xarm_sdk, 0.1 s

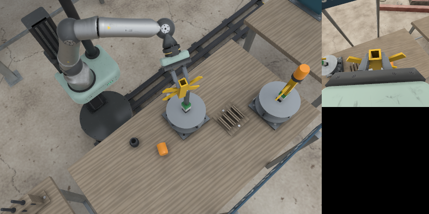R 585 279 1220, 73 -24 -64, -31 -95 1, 32. Base. Camera 958 -67 2178, -34 21 -92, 64 76 -7
arm.set_servo_cartesian([584.7, 279.2, 1219.7, 179.4, -49.9, -17.9])
arm.set_gripper_position(245)
base.move(0.0, 0.0, 0.0)

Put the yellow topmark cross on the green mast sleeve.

arm.set_servo_cartesian([571.9, 303.5, 1217.1, 180.0, -53.8, -9.9])
arm.set_gripper_position(167)
